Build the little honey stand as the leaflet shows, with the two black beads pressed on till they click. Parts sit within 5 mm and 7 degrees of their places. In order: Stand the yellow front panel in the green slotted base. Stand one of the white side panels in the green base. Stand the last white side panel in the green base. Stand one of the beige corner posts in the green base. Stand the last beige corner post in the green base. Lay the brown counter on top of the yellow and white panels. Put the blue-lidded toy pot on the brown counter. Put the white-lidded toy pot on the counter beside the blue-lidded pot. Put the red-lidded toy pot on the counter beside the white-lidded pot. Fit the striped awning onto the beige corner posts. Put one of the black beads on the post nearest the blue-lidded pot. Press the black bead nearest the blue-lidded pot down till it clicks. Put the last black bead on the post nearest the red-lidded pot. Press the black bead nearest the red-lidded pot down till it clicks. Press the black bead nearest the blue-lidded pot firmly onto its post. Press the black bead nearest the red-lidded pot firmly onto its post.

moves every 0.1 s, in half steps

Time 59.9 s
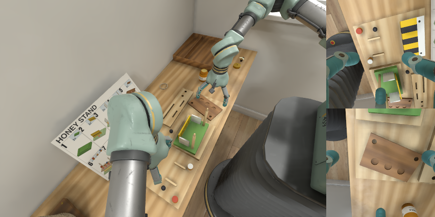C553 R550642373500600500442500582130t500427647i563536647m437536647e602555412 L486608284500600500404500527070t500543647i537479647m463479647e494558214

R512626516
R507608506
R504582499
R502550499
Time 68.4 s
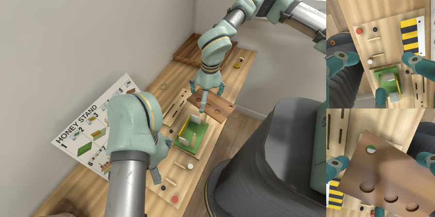C553 R533620351500600500565500424110t500442647i557531647m442531647e584552400 L485608284500600500404500527070t500543647i537479647m463479647e494558214

R486498475500592500500
R486498477500592500500e476512483
R484498477500592500500
R484496477500594500500
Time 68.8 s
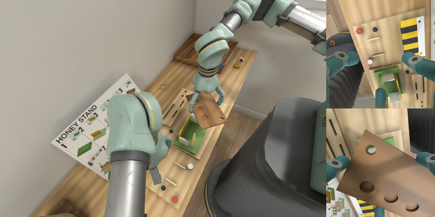C553 R530620347500600500520500402110t500442647i557531647m442531647e580554397 L485608284500600500404500527070t500543647i537479647m463479647e494558214

R484498475500594500500
R486498475500594500500
R486500477499592502500
R488504478499584502500
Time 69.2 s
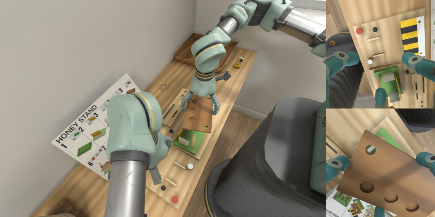C553 R527620343500600500471500404110t500442647i557531647m442531647e576556394 L485608284500600500404500527070t500543647i537479647m463479647e494558214

R490520485499564502500m513497501
R495532488500540500500
R500530494500520500500i487496501
hold
